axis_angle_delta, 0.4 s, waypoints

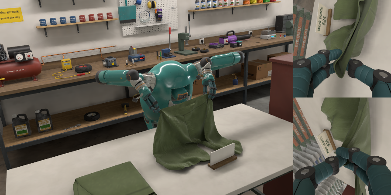R 493 -416 234, 60 25 -76, -80 21 -56, 0, tips 0 -1 142, 12 -1 143, -12 8 147. L 524 -71 229, 55 -39 -74, -81 -4 -58, 0, tips 0 4 141, 12 -8 144, -12 -7 144. Base. Camera 1638 -1121 781, -82 46 -33, 51 85 -8

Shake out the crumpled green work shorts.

right position: -6.8 0.6 -6.1; rotation: 0.23 0.94 0.27 10.4; thumb: 0.0 2.1 -1.4; index: 0.0 -1.4 -0.8; middle: 0.0 -2.5 -1.4
left position: -6.8 0.7 -6.1; rotation: -0.04 0.98 -0.21 8.4; thumb: 0.0 -1.9 -1.2; index: 0.0 1.7 -0.9; middle: 0.0 1.7 -0.9
base: 0.0 0.0 0.0
